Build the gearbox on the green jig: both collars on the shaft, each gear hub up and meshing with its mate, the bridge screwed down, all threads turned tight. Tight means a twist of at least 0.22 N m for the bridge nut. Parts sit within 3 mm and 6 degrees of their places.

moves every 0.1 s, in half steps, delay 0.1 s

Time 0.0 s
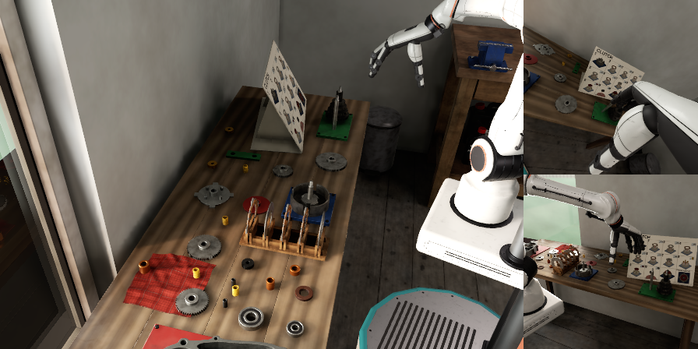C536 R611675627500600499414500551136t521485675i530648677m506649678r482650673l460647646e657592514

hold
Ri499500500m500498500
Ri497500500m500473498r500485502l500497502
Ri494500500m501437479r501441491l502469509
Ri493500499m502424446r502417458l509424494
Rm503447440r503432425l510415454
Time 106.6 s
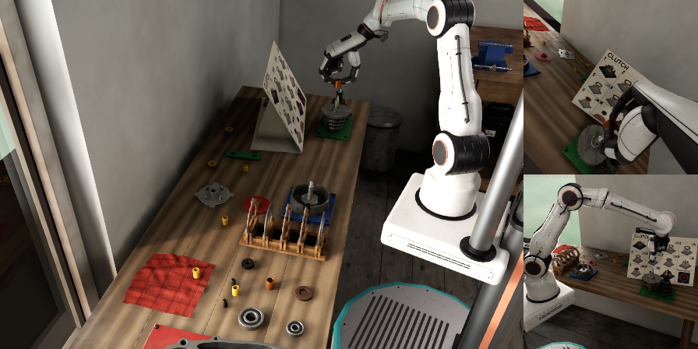C536 R570700663497600492400497502010t525543654i525586657m509564589r486561580l469559572e623607575

R505518505502500498500
R502510500
hold
R501498496
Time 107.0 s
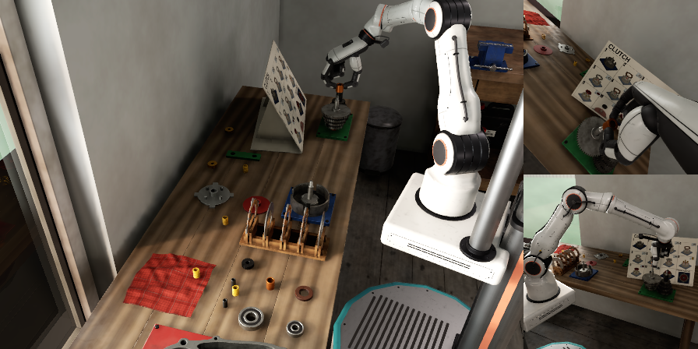C536 R572706666498600493400498502010t525543654i525586657m509564589r486561580l469559572e623609578

hold
hold
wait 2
R499498496
R499498494
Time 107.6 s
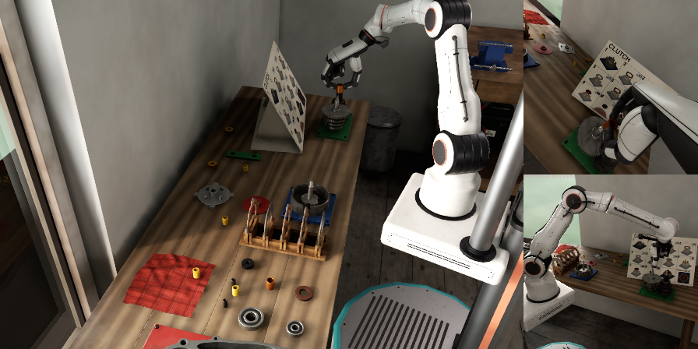C536 R572706666498600493400498502010t525543654i525586657m509564589r486561580l469559572e623609578

hold
hold
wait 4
R498498498502500500500
R499502496506500503500
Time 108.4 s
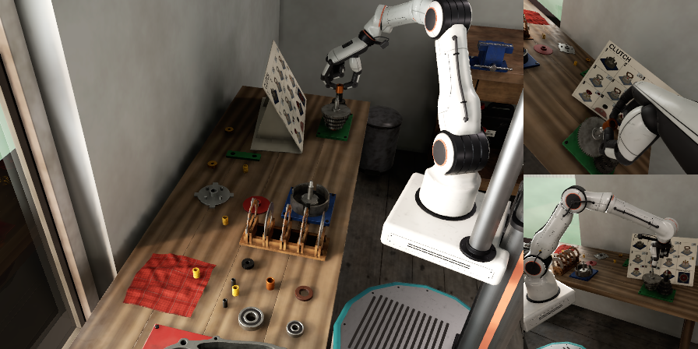C536 R571706665498600493400498502010t525543654i525586657m509564589r486561580l469559572e623609578

R497504495507500505500
R497506495507500505500
R499510496505500505500
R501516496
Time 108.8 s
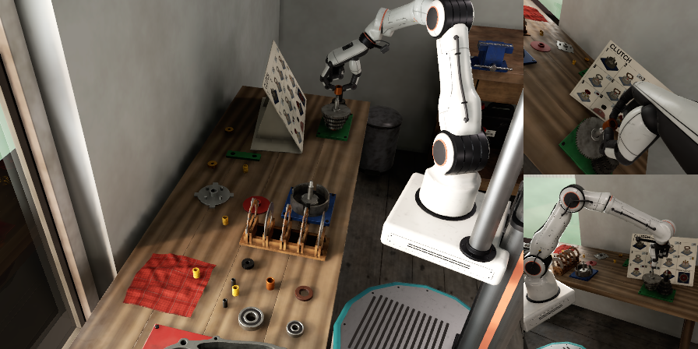C536 R570707665495600498400495501010t525543654i525586657m509564589r486561580l469559572e624607576

R500518498
R500520498
R500520498
R500520498
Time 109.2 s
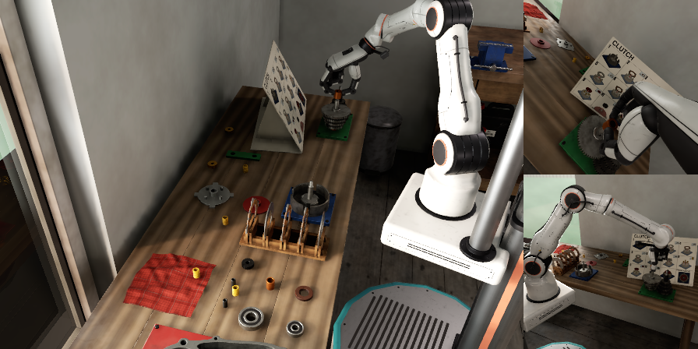C536 R570712665494600498400494501010t525543654i525586657m509564589r486561580l469559572e624608577

R500522498
R500528498
R500530498
R500522498
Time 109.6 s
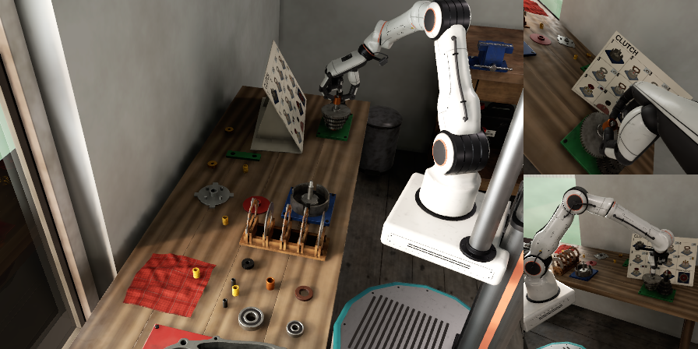C536 R570718665494600498400494501010t525543654i525586657m509564589r486561580l469559572e623610579

R500516498
R500510498
R500504498
hold
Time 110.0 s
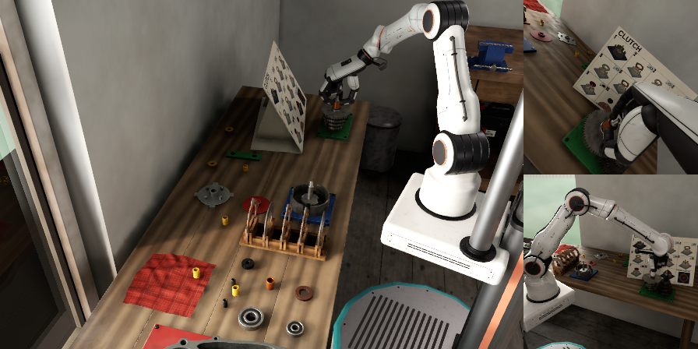C536 R570722665494600498400494501010t525543654i525586657m509564589r486561580l469559572e623611581

hold
R500498498t501513494i503487493
Rt500505498i501495498
Rt500499500i500501500
hold
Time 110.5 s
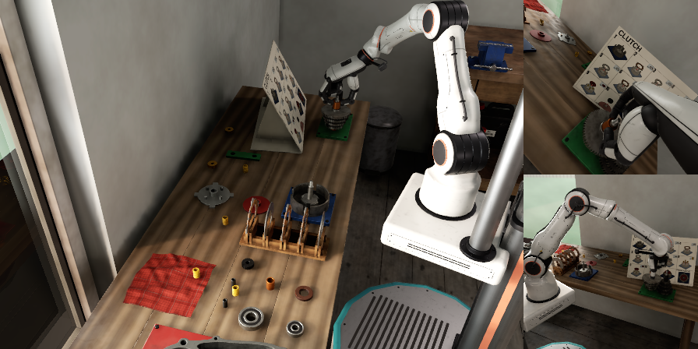C536 R570722665494600498400494501010t525543654i526586657m509564589r486561580l469559572e623611581

R500496498t500498500i499502500
R500492498t500497500i500502500
R500476498t499494501i499507499m500499502r500499502l500499502
R501460496t499490500i499512499m500499508r500500505l500500504
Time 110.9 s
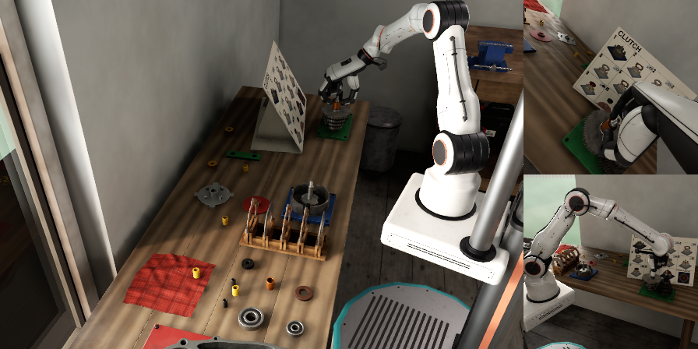C536 R570721665494600498400494501015t525540655i525589657m509564589r486561580l469559573e623611581

R501448496t499493500m500499508r500498505l501497507
R501446496500504500500t499497499m500500509r500497509l501499504
R496458489500514500500m500499508l501498506
R489476478500526500500m500499507r500501505l501499505
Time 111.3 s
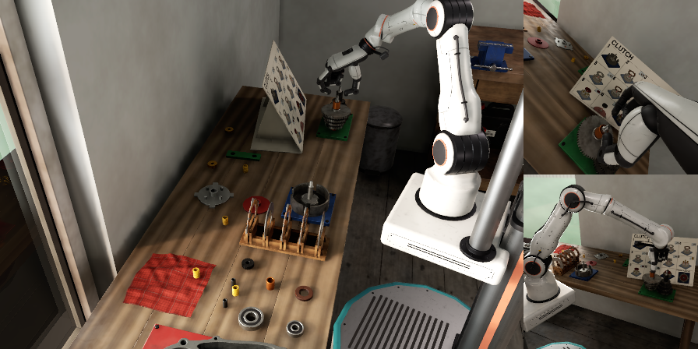C536 R570711665494600499400494504028t524532654i524600656m509563600r486558588l469557579e624608577

R475486457500536500500t500501500r500500503l501498504
R463488439500542500500r500500502l500500502
R454492423500546500500r500499502l500500501
R449496416500546498500
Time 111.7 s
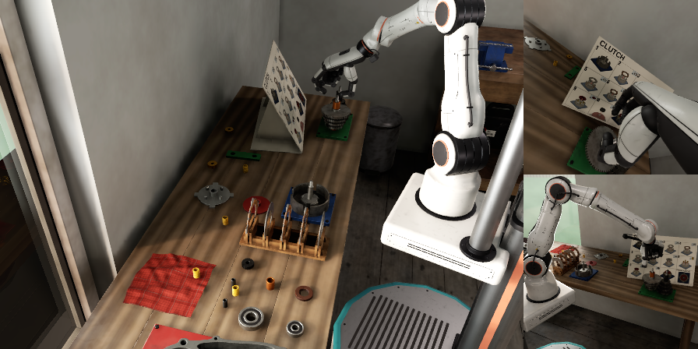C536 R564708655494600500406495533027t524533654i524600656m509562605r486558593l469556584e624600562

R448500412500542498500
R447500414500538500500
R457500432500530502500
R466502448500524500500
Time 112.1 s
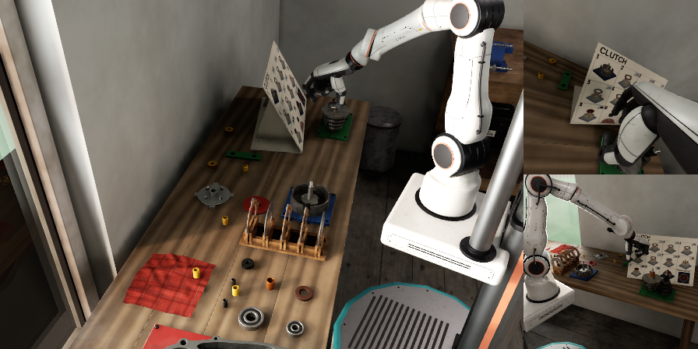C536 R553708637495600501421496561026t524533654i524600656m509562605r486557594l469556584e625593542

R473502455500520500500
R473502457500518500500
R476500462498516500500
R477500466498514500500
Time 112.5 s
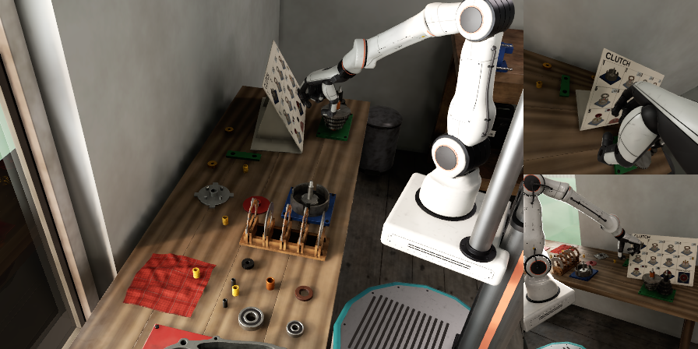C536 R547709627496600502431496572026t524533654i524600656m509562605r486557594l469556584e627592534

R479500470498512502500
R481502468498512502500
R481502468500514500500
R477502470500514500500
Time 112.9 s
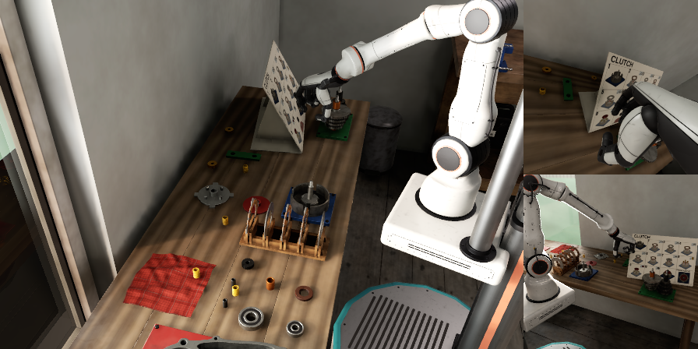C536 R542709620496600501438496578026t524533654i524600656m509562605r486557594l469556584e628592531

R475504469498514500500
R475506469498514500500
R475504469500514500500
R473504467500516500500
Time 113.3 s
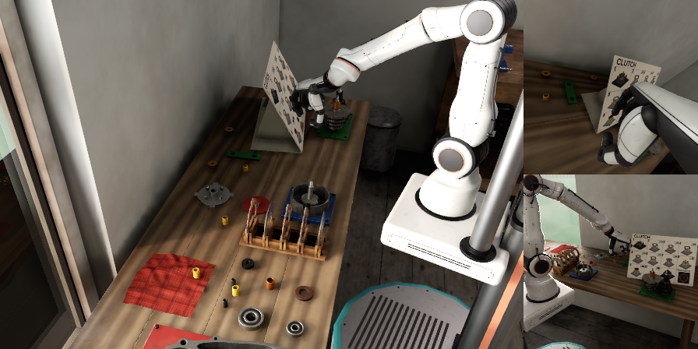C536 R536710613496600502447497585026t524533654i524600656m509562605r486557594l469556584e628592531

R458510463500522502500
R438518459500528502500
R423526463498532500500
R415532474498536500500
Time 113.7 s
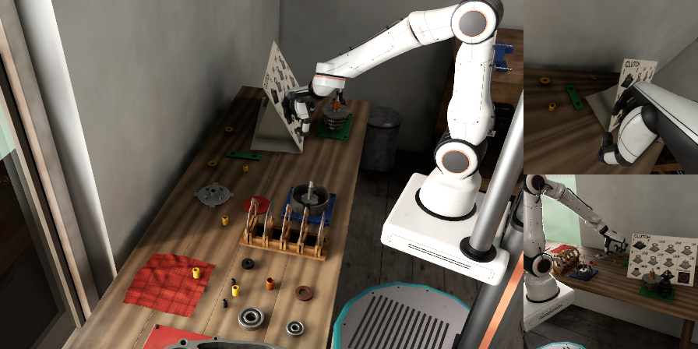C536 R525713605496600503464496593026t524533654i524600656m509562605r486557594l469556584e622592532

R414538492498538502500
R414544508498538502500
R421546525500538502500
R425548536500536502500
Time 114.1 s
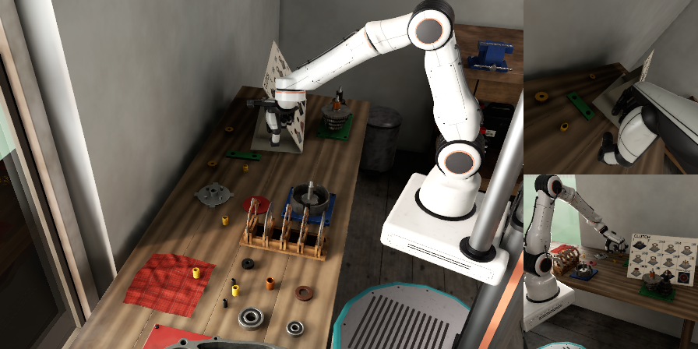C536 R506722604497600502493498600026t524533654i524600656m509562605r486557594l469556584e599599539

R432550543500530502500
R438550544500526502500
R448550542500520502500
R457552539502514502500
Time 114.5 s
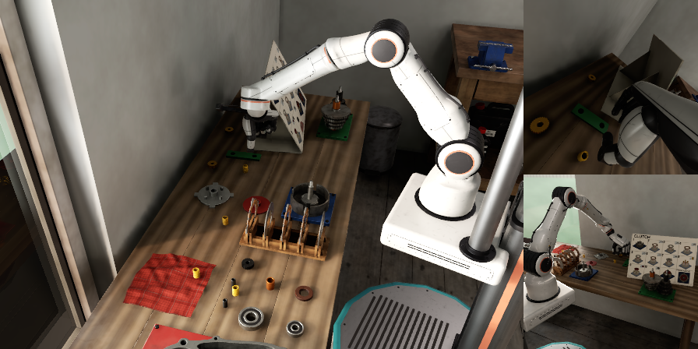C536 R491734614497600502516498599026t524533654i524600656m509562605r486557594l469556584e577614547

R471546530502506502500
R485536518
R495520507
R501512504502496502500
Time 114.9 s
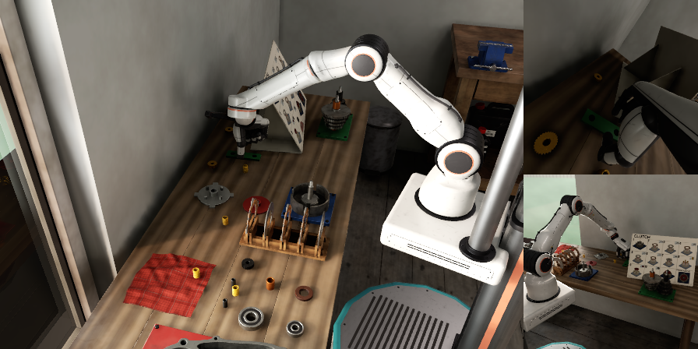C536 R485744619498600502521498598026t524533654i524600656m509562605r486557594l469556584e567626552

R502506502
hold
hold
hold
hold
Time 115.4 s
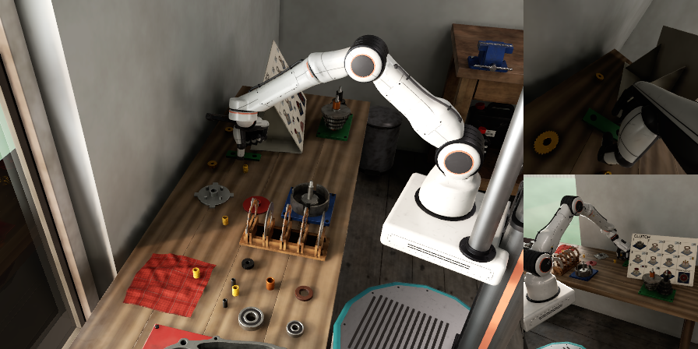C536 R485745619497600503519498598026t524533654i524600656m509562605r486557594l469556584e567626552

hold
R504498503
hold
R504498501
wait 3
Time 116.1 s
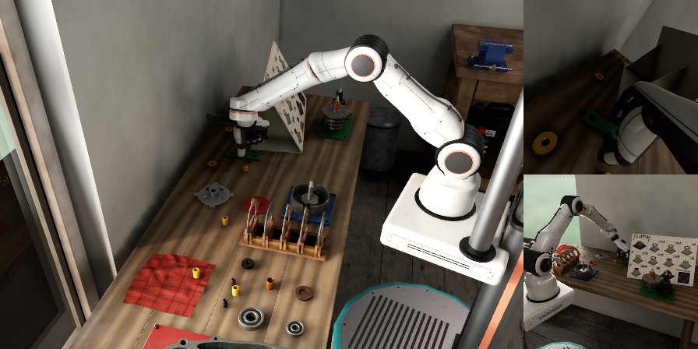C536 R485745619497600503519498598026t524533654i524600656m509562605r486557594l469556584e567626552

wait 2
R500510502
R497522504498498500500
R499526504
R502518502
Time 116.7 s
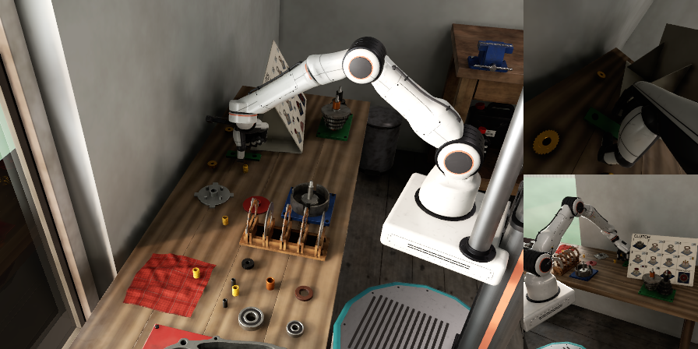C536 R484749620497600502519499598026t524533654i524600656m509562605r486557594l469556584e566628553

R502512498
R502506498
hold
hold
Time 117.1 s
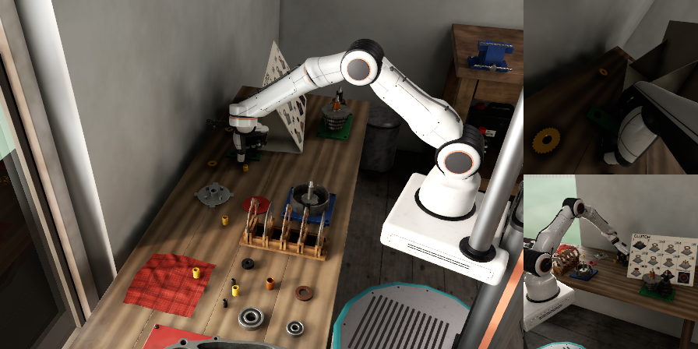C536 R484752620497600502519499598026t524533654i524600656m509562605r486557594l469556584e565629553

hold
Rt500507500i500495500
Rt501513500i501489500
Ri501489500
Rt500499500i500500499
Rt500504497i501495496m500500497r500500497l501500498
